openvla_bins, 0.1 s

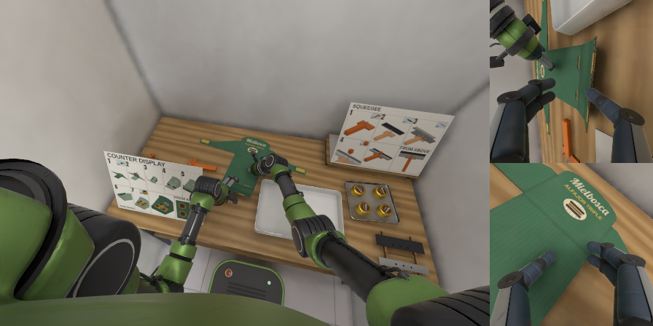R 66 3 1051, -2 -16 99, 86 -51 -7, 48, tips 0 -33 146, 12 31 147, -12 31 147. L -55 111 919, 42 -17 89, -28 91 31, 46, tips 0 31 145, 12 -32 147, -12 -32 147. Base. Head 12 58. Camera 922, 0 -53 -85

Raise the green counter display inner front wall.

128 128 128 128 128 128 122 128 128 128 128 128 128 128 128 128 131 118 128 128 128 128 86 128 128 128 128 128 128 128 128 128 128 128 128 128 128
